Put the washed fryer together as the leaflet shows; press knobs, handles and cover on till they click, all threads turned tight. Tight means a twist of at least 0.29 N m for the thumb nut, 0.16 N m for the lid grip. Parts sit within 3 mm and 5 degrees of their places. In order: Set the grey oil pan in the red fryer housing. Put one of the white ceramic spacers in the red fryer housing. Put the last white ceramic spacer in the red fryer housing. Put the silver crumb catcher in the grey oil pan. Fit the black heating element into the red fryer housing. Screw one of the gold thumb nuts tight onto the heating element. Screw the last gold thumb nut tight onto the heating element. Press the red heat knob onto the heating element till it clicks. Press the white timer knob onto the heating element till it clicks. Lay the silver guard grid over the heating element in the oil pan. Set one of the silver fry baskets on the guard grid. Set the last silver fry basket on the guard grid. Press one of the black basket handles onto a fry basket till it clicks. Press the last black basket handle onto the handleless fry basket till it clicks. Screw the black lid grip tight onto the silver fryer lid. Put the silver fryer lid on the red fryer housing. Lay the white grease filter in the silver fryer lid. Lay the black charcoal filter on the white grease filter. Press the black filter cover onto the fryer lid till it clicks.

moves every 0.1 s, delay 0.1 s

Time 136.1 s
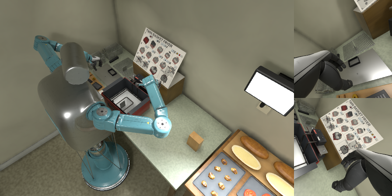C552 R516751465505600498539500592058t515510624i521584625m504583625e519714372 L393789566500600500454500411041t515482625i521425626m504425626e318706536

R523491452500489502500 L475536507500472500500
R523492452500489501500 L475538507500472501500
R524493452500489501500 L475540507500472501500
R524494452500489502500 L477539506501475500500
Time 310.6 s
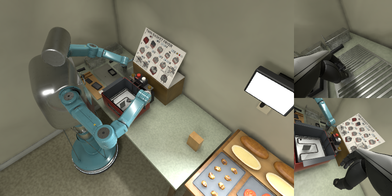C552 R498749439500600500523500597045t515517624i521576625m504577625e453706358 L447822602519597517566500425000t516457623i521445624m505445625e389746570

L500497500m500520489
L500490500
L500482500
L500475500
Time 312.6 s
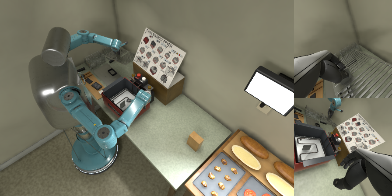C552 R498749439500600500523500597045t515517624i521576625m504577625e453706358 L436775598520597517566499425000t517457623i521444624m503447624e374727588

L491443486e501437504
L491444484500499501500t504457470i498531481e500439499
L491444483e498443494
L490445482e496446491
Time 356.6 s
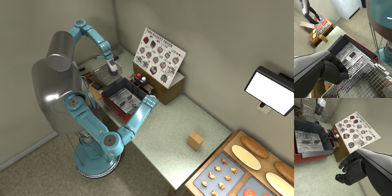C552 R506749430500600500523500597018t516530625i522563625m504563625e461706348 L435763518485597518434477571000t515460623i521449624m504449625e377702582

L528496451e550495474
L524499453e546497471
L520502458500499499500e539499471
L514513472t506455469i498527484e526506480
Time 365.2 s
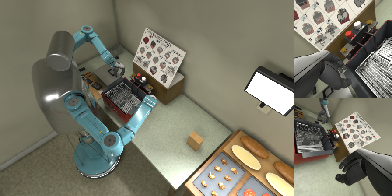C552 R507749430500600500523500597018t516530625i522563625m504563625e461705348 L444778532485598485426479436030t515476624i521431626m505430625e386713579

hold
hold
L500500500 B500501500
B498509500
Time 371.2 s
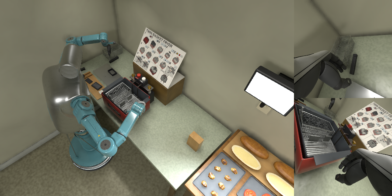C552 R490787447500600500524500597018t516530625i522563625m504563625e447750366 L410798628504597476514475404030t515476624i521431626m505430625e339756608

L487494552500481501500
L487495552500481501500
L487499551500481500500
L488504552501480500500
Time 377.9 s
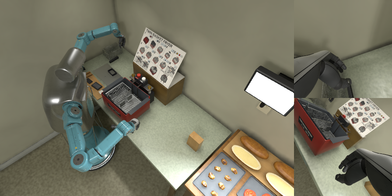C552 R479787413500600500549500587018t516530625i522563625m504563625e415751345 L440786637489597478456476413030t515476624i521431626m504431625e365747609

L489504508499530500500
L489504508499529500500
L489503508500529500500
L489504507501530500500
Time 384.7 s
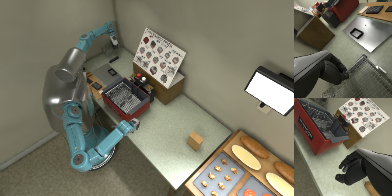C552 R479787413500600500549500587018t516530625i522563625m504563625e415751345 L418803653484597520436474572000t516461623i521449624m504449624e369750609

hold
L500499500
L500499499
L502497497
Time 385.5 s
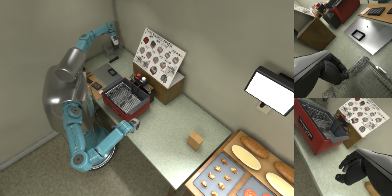C552 R479787413500600500549500587018t516530625i522563625m504563625e415751345 L421801649483597520436474572000t516461623i521449624m504449624e369750609

L529493469499499499500
L534496463
L537498460
L538500458499499499500
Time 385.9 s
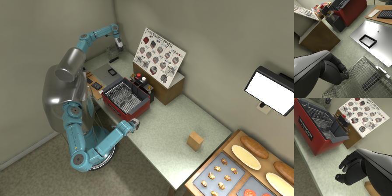C552 R479787413500600500549500587018t516530625i522563625m504563625e415751345 L434798635484597519435475572000t516461623i521449624m504449624e369750609

L538500458
L538501458499499499500e519504497
L538501459e523503496
L536504462499499499500e524505495
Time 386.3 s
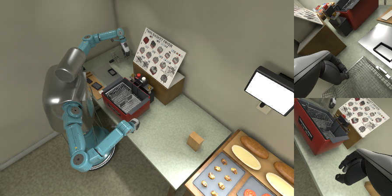C552 R479787413500600500549500587018t516530625i522563625m504563625e415751345 L450799617484597517434477571000t516461623i521449624m504449624e376752608

L532507466e523507494
L525509473e520505495
L519509479
L513507486500500499500
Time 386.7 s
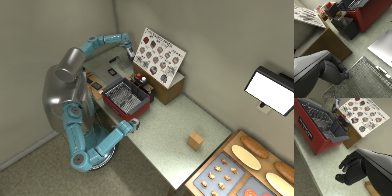C552 R479787413500600500549500587018t516530625i522563625m504563625e415751345 L462802604485598516433478571000t516461623i521449624m504449624e385755606

L508504491
L503501496
hold
hold
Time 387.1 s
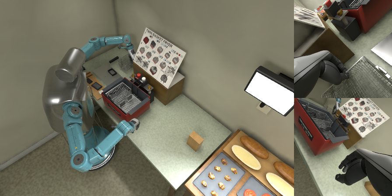C552 R479787413500600500549500587018t516530625i522563625m504563625e415751345 L465804601486598516433479571000t516461623i521449624m504449624e388756605

hold
L500506500
L500513500
L500518500
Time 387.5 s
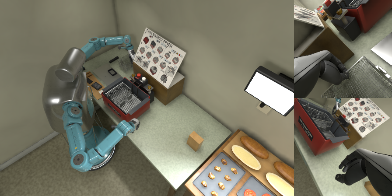C552 R479787413500600500549500587018t516530625i522563625m504563625e415751345 L465806601486598516433479571000t516461623i521449624m504449624e388756605

L500518500
L499515500
L500510500
L500505500
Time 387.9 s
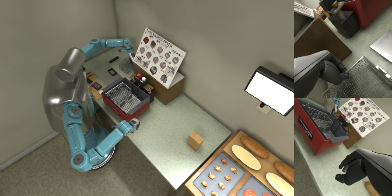C552 R479787413500600500549500587018t516530625i522563625m504563625e415751345 L465813601486598516433479571000t516461623i521449624m504449624e388759605

Lt506456470i497531480m501515491
hold
hold
L500500500t502475488i498517492m500508496
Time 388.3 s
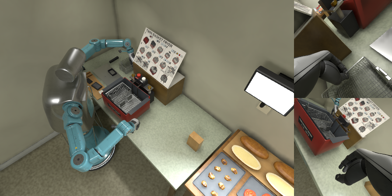C552 R479787413500600500549500587018t516530625i522563625m504563625e415751345 L465814601486598516433479571000t516461623i521450624m505449624e388759605

Lt500499500i499500500m499500500
Lt500501500i499499500m499499500
L500499500499500500500t500501500i499498500m500498500
Lt500501499i500498499m500498499
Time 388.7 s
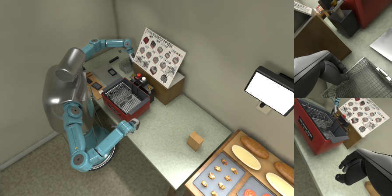C552 R479787413500600500549500587018t516530625i522563625m504563625e415751345 L465814601486598516433479571001t516463624i521448625m504447625e388759605

Lt500501499i500498499m500498499
Lt500508500i500490500m500491500
Lt500513501i500485501m500486501
Lt500510501m500487501
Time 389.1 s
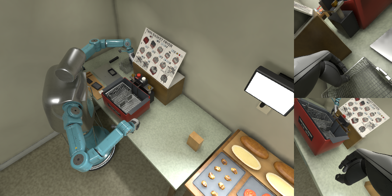C552 R479787413500600500549500587018t516530625i522563625m504563625e415751345 L465814601486598515433480571011t515468623i521441624m504441624e388759605

hold
hold
hold
L500499500
L500498500
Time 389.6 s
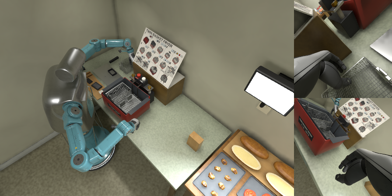C552 R479787413500600500549500587018t516530625i522563625m504563625e415751345 L465814601486598515433480571029t515476624i521431625m504431625e388759605

L500493500
L500487500
L500479500
L499471500
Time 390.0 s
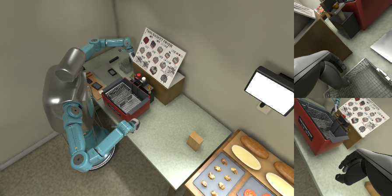C552 R479787413500600500549500587018t516530625i522563625m504563625e415751345 L465811601486598515433480571029t515476624i521431625m504431625e388758605

L500474500
L500486500
hold
hold
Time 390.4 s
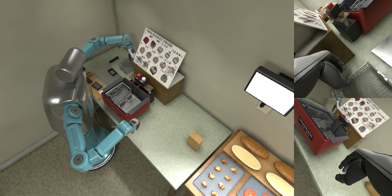C552 R479787413500600500549500587018t516530625i522563625m504563625e415751345 L465801601486598515433480571029t515476624i521431625m504431625e388756605

hold
L495498505498500498500
L490496511494500494500
L481495520488500489500
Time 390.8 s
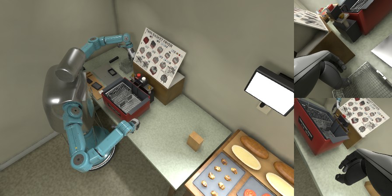C552 R479787413500600500549500587018t516530625i522563625m504563625e415751345 L464801602488598513433483572029t515476624i521431625m504431625e387756605

L474495527483500485500
L470496532481500482500
L470498533480500481500
L470502532480500482500
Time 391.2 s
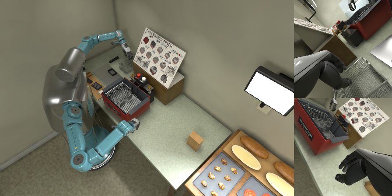C552 R479787413500600500549500587018t516530625i522563625m504563625e415751345 L454799613511599488433516572029t515476624i521431625m504431625e373755608

L473504529482500483500
L483503518489500489500
L495501506
hold
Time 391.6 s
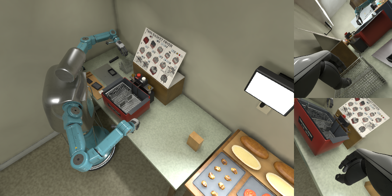C552 R478787413500600500549500587018t516530625i522563625m504563625e415751345 L446800622530590468438543566029t515476624i521431625m504431625e368757609

L501500499500500500500
hold
hold
L499506500
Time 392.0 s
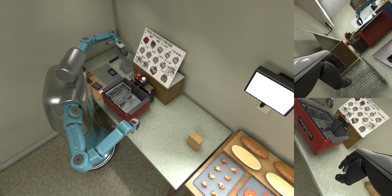C552 R479787413500600500549500587018t516530625i522563625m504563625e415751345 L446800622530590468438544566029t515476624i521431625m504431625e369757609

L499512501
L500521501
L500527501
L500527500
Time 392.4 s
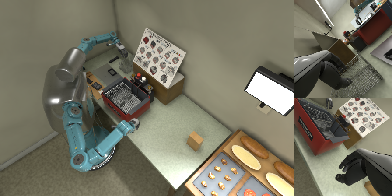C552 R479787413500600500549500587018t516530625i522563625m504563625e415751345 L446806622530590468438544566029t515476624i521431625m504431625e370759608

L500521500
L500512500
hold
hold
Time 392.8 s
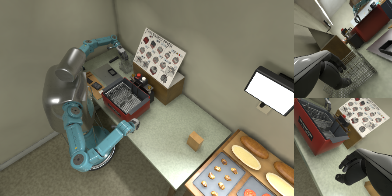C552 R479787413500600500549500587018t516530625i522563625m504563625e415751345 L446814622530590468438544566029t515476624i521431625m504431625e372763607

hold
Lt500495500i500504500m500504500
hold
Lt500495500i500504500m500504500
Lt500496500i500505500m500505500
Lt499496500
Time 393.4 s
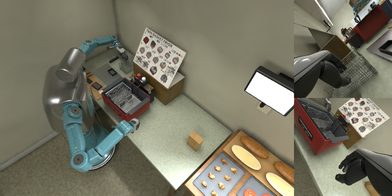C552 R479787413500600500549500587018t516530625i522563625m504563625e415751345 L446814622530590468438543566021t516471624i521435625m504435625e372763607

Li500505500m500505500
Lt500496500i500505500m500505500
Lt500496500i500505500m500505500
Lt500496500i500505500m500505500
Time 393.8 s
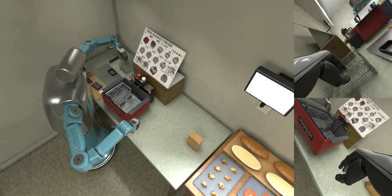C552 R479787413500600500549500587018t516530625i522563625m504563625e415751345 L446814622530590468438544566012t515467624i521440625m504440625e372763607

Lt500496500i500505500m500505500
Lt500496500m500501500
Lt500496500i501500500m500499500
L500499500t501492497i500507497m500504498
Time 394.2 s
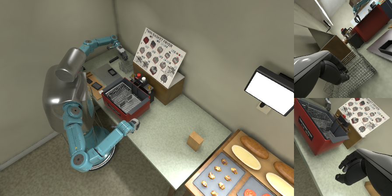C552 R479787413500600500549500587018t516530625i522563625m504563625e415751345 L446813622530590468438544566003t515463624i521445626m504445626e372763607

L500498500t503473487i499520491m501511495
L500493500t506459473i497531482m501517491
L500485500t508455468i498533479m501517490
L500477500t508456470m500517490
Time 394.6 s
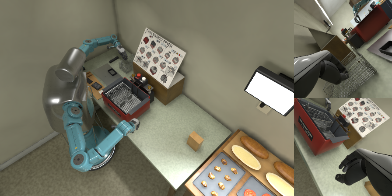C552 R479787413500600500549500587018t516530625i522563625m504563625e415751345 L446812622529590468438543566000t515458623i520447625m506446625e372763607

L500472500t507458471m499518490
L500477500
L500488500t507458470m500518489
hold
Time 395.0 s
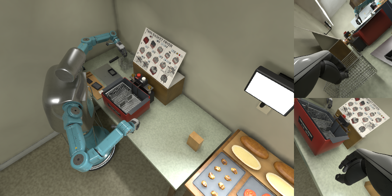C552 R479787413500600500549500587018t516530625i522563625m504563625e415751345 L445803622529590469438543566000t515458623i521447625m504446625e369759608

hold
hold
L499496498
L499491497
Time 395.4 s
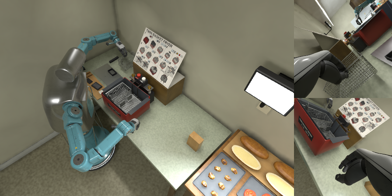C552 R479787413500600500549500587018t516530625i522563625m504563625e415751345 L446802622529590468438543566000t515458623i521447625m505446625e369759608

L499482494
L498474491
L497465488499500499500
L496458486
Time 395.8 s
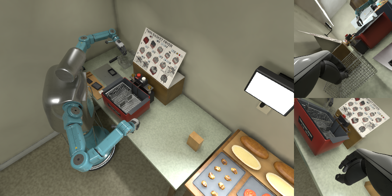C552 R479787413500600500549500587018t516530625i522563625m504563625e415751345 L445794619529590468438543566000t515458623i521447625m505446625e365755609

L496451483
L496447481
L496445481
L496445481
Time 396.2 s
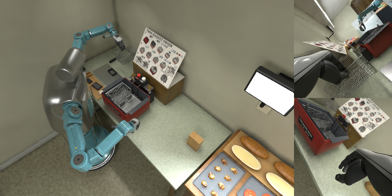C552 R479787413500600500549500587018t516530625i522563625m504563625e415751345 L443773612530590468438543566000t515458623i521447625m505446625e358746609

L496446481t507459471i497533478m501519488
L496446481
L496446480499500499500
L494448477
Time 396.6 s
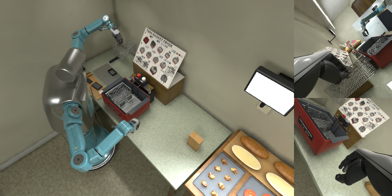C552 R479787413500600500549500587018t516530625i522563625m504563625e415751345 L441750604530590468438543566000t515458623i521447625m504446625e355743609

L490453471499500499500
L487460464
L488474455499500499500
L491488448
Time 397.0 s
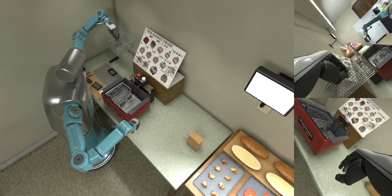C552 R479787413500600500549500587018t516530625i522563625m504563625e415751345 L437732590531590468438544565000t515458623i521447625m504446625e357742609

L492498445499500499500
L491501444
L490501444
L490501444498500499500
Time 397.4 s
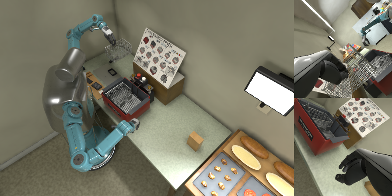C552 R479787413500600500549500587018t516530625i522563625m504563625e415751345 L433731567531590469439544565000t515458623i521447625m504446625e347737607

L490500443
L491500444
L494500449
L498499456e566533512
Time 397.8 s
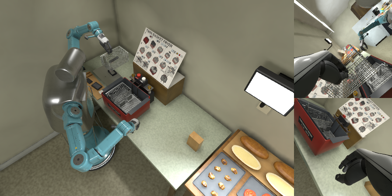C552 R478787413500600500549500587018t516530625i522563625m504563625e415751345 L429731543531590469439545565000t515458623i521447625m504446625e347737607

L503498459498500499500
L511498453
L519499450499500499500
L532498455
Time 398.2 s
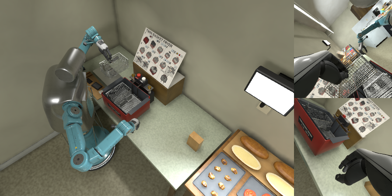C552 R479787413500600500549500587018t516530625i522563625m504563625e415751345 L431731524532589468439546565000t515458623i521447625m504446625e377747608

L543498464t507459472
L550499473498499499500
L553499480
L555500485
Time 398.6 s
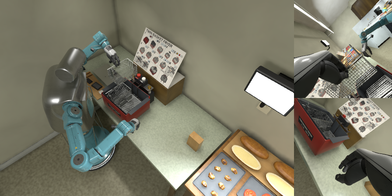C552 R479787413500600500549500587018t516530625i522563625m504563625e415751345 L449731509533589467439546564000t515458623i521447625m504446625e405745598

L557500487
L558500488
L558500489499499498500
L558500490
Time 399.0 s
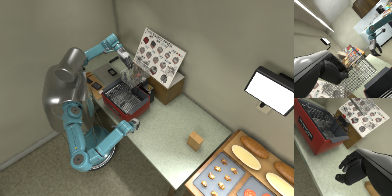C552 R479787413500600500549500587018t516530625i522563625m504563625e415751345 L473731503533589467439546564000t515458623i521447625m504446625e418746587

L556500490
L553500491
L548500493
L539500495e512494480
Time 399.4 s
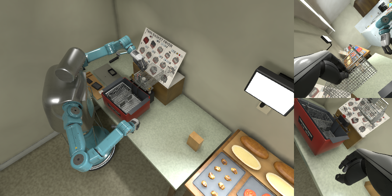C552 R479787413500600500549500587018t516530625i522563625m504563625e415751345 L495731498534588467439547564000t515458623i521447625m504446625e428745575

L530500497
L520500499t507459473i497534478m502519487
L512500500
hold
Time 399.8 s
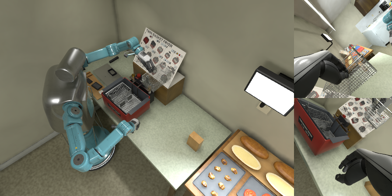C552 R479787413500600500549500587018t516530625i522563625m504563625e415751345 L506731496534588467439547564000t515458623i521447625m504447625e433742567

L502499501499499499500
hold
L500500501
B498500500
